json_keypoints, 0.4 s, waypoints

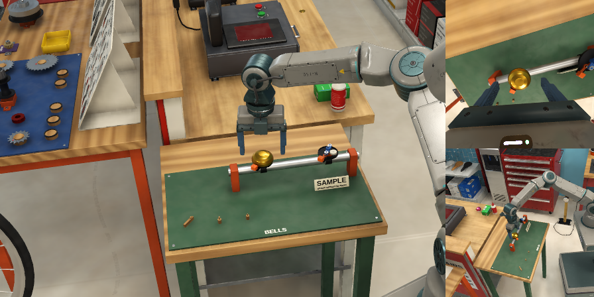R 652 94 119, 1 0 -100, -52 -85 -1, 90. Camera -450 691 1080, 73 -32 -60, -46 -89 -8
{"arm": {"points": [651.1, 94.2, 239.5, 680.9, 141.5, 119.8, 623.6, 47.1, 119.2]}}

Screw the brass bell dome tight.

{"arm": {"points": [582.9, 83.0, 291.6, 650.5, 136.5, 191.5, 597.5, 42.9, 166.6]}}
